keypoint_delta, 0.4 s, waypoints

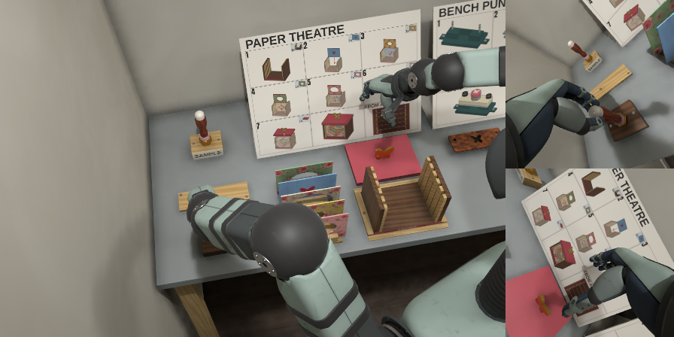R 214 902 776, 0 100 0, -51 0 86, 81, tips 13 -10 103, 18 89 104, 3 90 105, -11 90 102. L -156 941 541, 1 100 0, 34 0 -94, 16, tips 12 -21 104, 20 -50 105, 4 -49 103, -8 -36 47. Base. Camera 1856, -6 82 57, 100 8 0

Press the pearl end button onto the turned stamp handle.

R499500500501500500501500500 L501494499502500487493499512t500507500i500490500m500489502r500501502 B500500500
